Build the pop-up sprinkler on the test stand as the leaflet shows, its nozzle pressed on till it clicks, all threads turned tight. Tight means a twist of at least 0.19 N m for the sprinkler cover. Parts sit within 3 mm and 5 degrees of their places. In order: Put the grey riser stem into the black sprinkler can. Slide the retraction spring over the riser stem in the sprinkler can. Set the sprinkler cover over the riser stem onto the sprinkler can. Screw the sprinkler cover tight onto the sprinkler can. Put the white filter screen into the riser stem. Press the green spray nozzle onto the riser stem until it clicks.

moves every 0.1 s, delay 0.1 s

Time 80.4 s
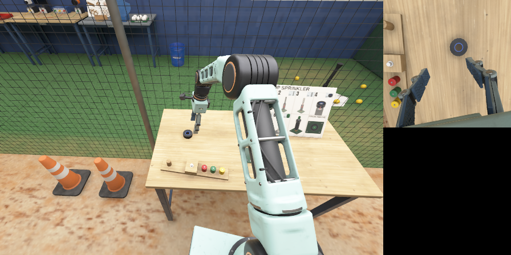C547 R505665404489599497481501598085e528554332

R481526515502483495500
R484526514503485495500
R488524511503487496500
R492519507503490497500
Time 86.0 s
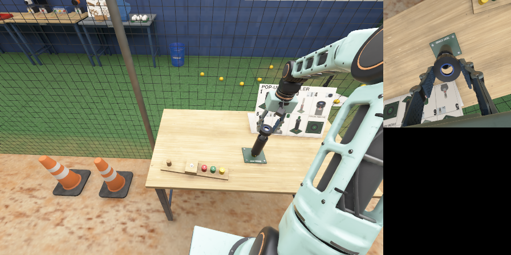C547 R589642375500600500401500517056e572525302

R500504500
hold
R500500500
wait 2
R502501498
R503502497
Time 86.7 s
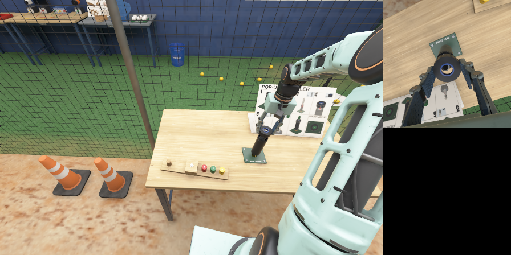C547 R589643375500600500402500517056e572525302

R502504498
R500504500
R500505500
R500504500
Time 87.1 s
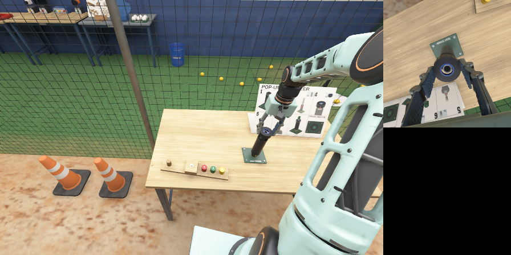C547 R590645374500600500402500517056e573526302

hold
hold
R500500500
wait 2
R500501500
R500502500
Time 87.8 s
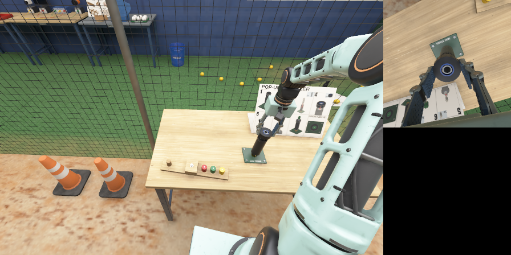C547 R590646374500600500402500517056e573526303

R500503500
R500503500
R500504500
hold
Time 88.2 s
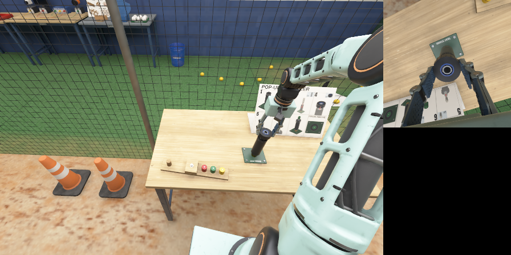C547 R590646375500600500402500517056e573526303

hold
R500501500
R500499500
R500498500
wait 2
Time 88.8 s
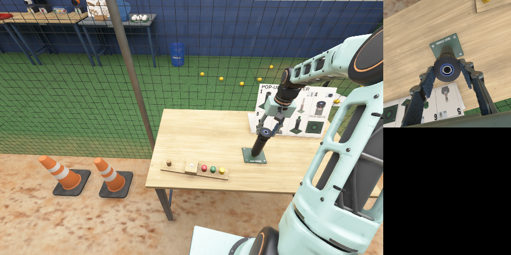C547 R590646374500600500402500517056e573526303

R500500500
hold
R500501500
R500502500
R500503500
R500503499
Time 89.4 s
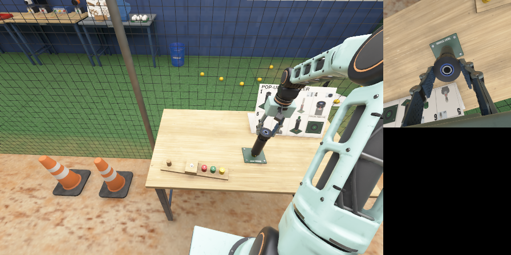C547 R590646374500600500402500517056e573526303

hold
R500503500
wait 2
R500501500
R500499500
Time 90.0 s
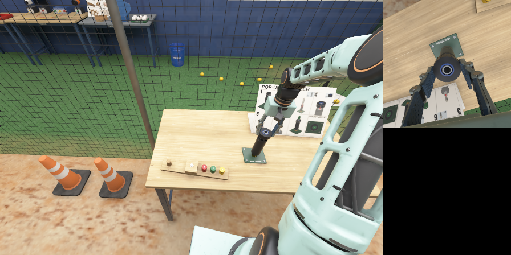C547 R590646374500600500402500517056e573526303

R500498500
hold
hold
hold
R500501500499500501500
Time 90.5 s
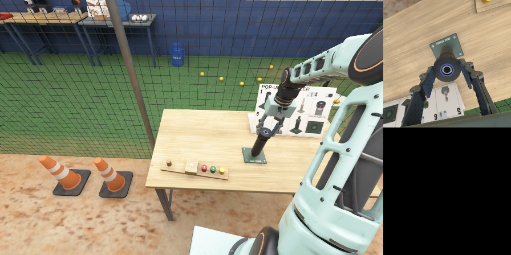C547 R590646374500600500402500517056e573526303

R500502499
R500503500
R500503500
hold
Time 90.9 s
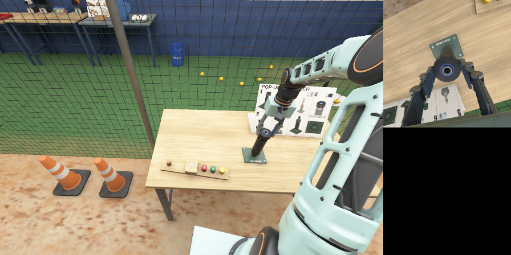C547 R590647374499600499402499517056e573527303

hold
hold
R500504500
R500508500
R500510500
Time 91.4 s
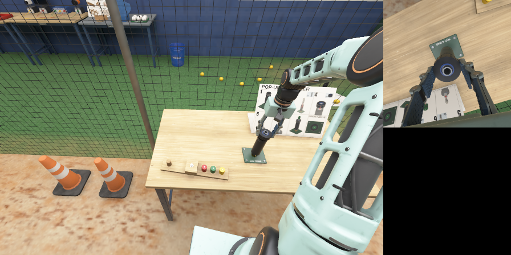C547 R590649374499600499402499517056e574528304

R500508500
R500506500
R500504500501503500500
R501503500501522500500
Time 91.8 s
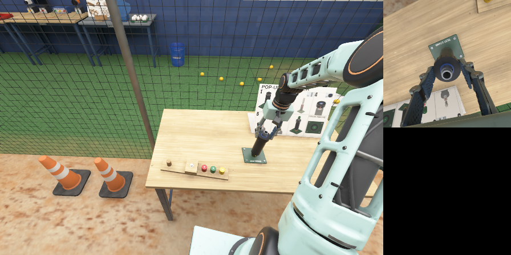C547 R589651374499600500402499519056e574528305

R501503500500543500500
R501503500500554501500
R501503500500555501500
R501503500500555501500
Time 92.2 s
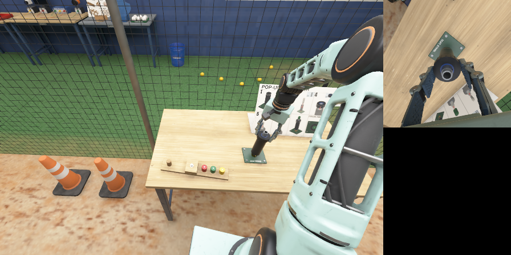C547 R590651374500600500438500579056e567527308

R501503500501555501500
R501503500501554501500e488499504
R501503500501555501500
R501503500501556501500
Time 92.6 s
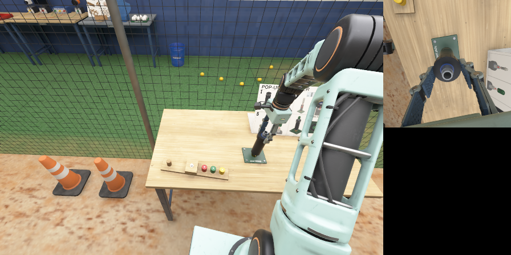C547 R590651374500600500516500599056e561527310

R501503500502555501500
R501503500501556500500
R500503500501555500500
R500503500501555500500
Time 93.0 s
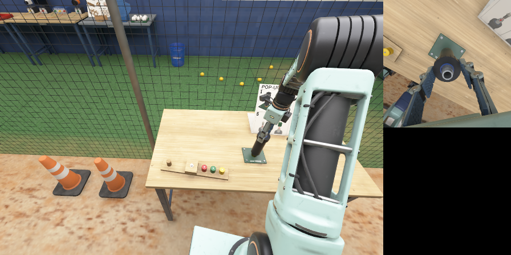C547 R590651374500600500583500555056e554528313

R500503500500552500500
R500503500500533500500
hold
hold
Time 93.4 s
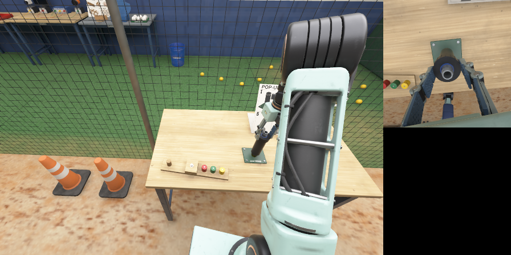C547 R589652374501600500600499510056e549529315

hold
R500500500
hold
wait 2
R500500500500500500516
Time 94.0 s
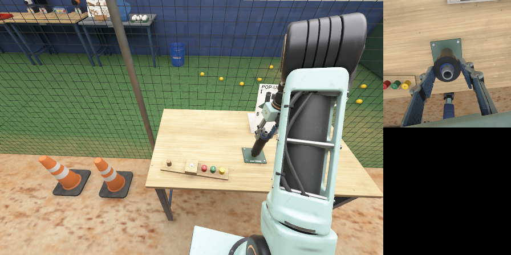C547 R589652374501600500600499510056e549528314

hold
hold
hold
hold
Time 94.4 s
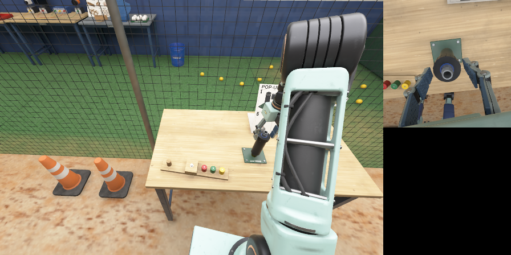C547 R589652374501600500600499510072e549528314

hold
R500501501500492500500
R500501501500472500500
R501501500499456500500
R501500500500449500500
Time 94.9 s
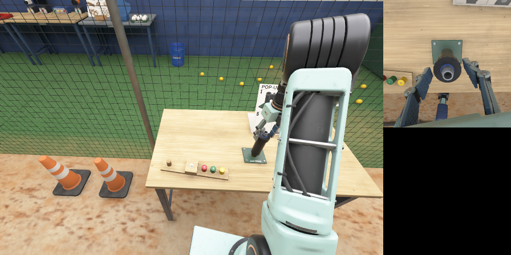C547 R589652374500600500593500537072e552528314

R501500500500448499500
R500499500500448499500
R499499500500449500500
R500500500500448500500
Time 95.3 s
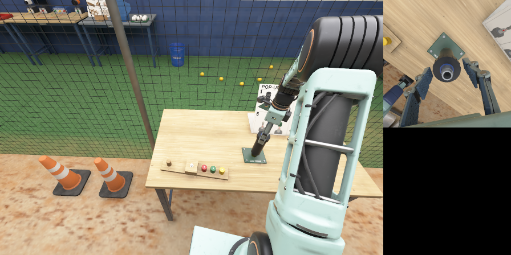C547 R589652374500600500540500592072e558527311

R501500500500449499500
R500500500500449499500
R500500500499448499500
R500500500499448499500e519502494
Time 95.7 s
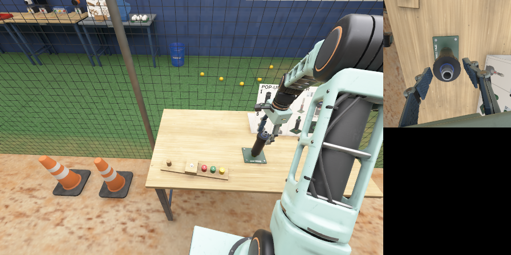C547 R590652374500600500463500593072e564527309

R500501500500449500500
R500501499500449500500
R500500500500448500500
R500500500500449500500
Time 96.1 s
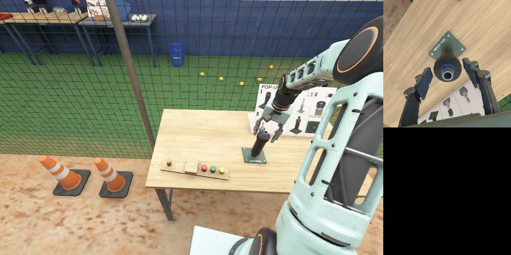C547 R589652374500600500408500540072e572528306

R500500500500448499500
R500500500500449499500
R500500500499448499500
R500501500499448500500
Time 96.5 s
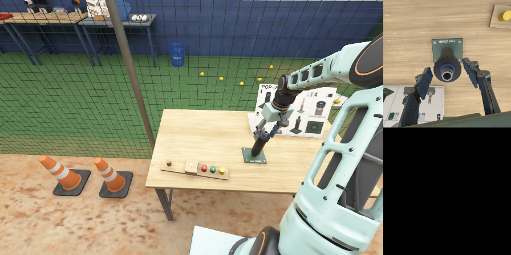C547 R590652374500600500407500464072e578530303

R500501500500448500500
R500500500500449500500
R500500499500449499500
R500500500500449499500
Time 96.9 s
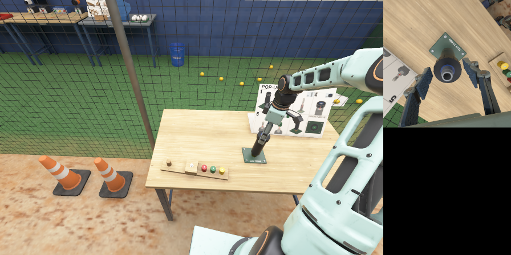C547 R590652374500600500461500408072e585532301

R500500499499449500500e518510494
R500500500499448500500
R500501500500449500500
R499501500500449500500
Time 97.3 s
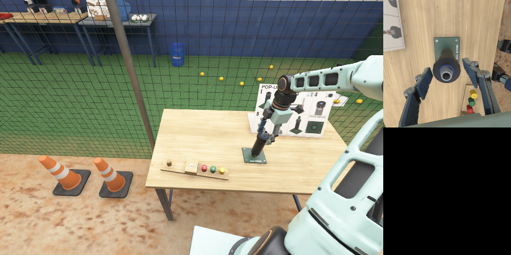C547 R589652374500600499537499407072e592536299

R500500500500457500500
R501500500500477500500
R500500500500494500500
R499500500
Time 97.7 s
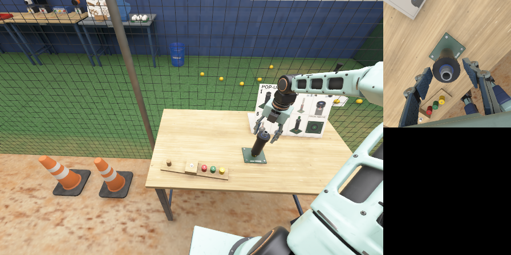C547 R590652374500600499577500436072e595538298

hold
R500500500500500500470
hold
hold
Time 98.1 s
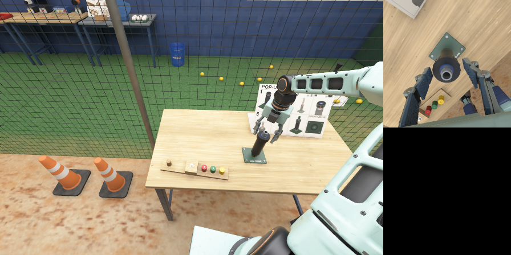C547 R590652374500600500577500436067e595538298

hold
hold
hold
R501501499500508500500
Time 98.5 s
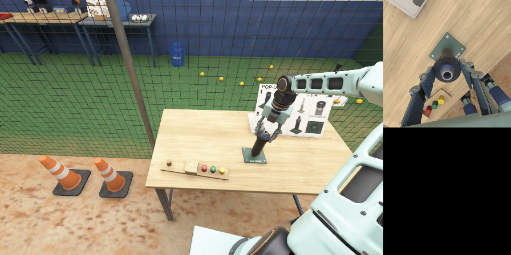C547 R589651374500600500577500436056e595538298

R500501499500529500500
R500501499500546500500
R499501500500552500500e487491505
R499501500500552500500
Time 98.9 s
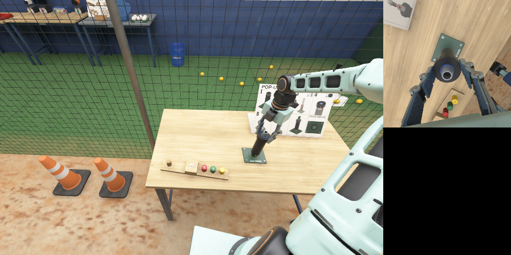C547 R589652374500600500539500408056e591535299

R499501501501552501500
R499501501501551501500
R499500501501552501500
R499500501501551500500
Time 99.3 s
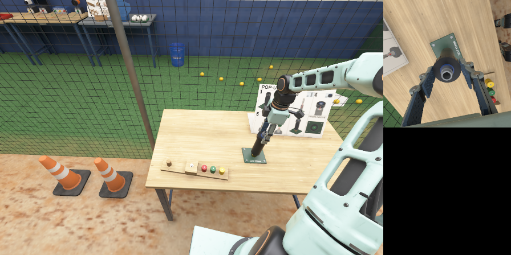C547 R589652374500600499462499408056e584532302

R499500501501551500500
R499500501501552500500
R499500502501553500500
R499500502501552500500
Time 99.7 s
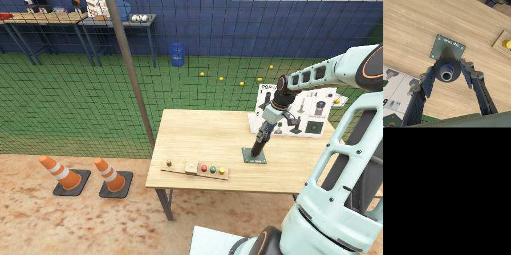C547 R589652374500600499408500462056e576529305

R499500502501551501500
R499500502501551501500e488497503
R499500502501552501500
R499500502501551501500
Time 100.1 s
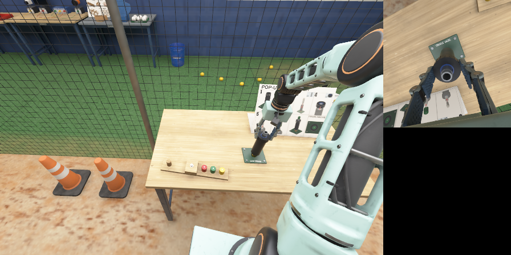C547 R589652374500600499407501537056e570528307

R499500502501552501500
R500500502502552501500
R500500502502553501500
R500500502502552501500
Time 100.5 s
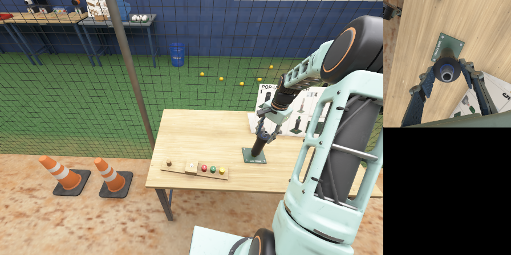C547 R589652374500600498461502592056e563528310

R499500502502552501500
R499500502502552500500
R499500502502551500500
R499500502502551500500
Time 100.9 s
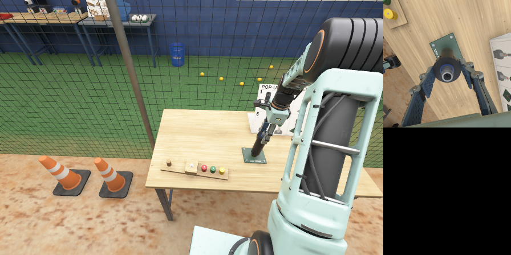C547 R589652374500600498538502593056e556528313

R499500502502551500500e488500503
R499500502502551500500
R499500502501551500500
R499500502501545500500
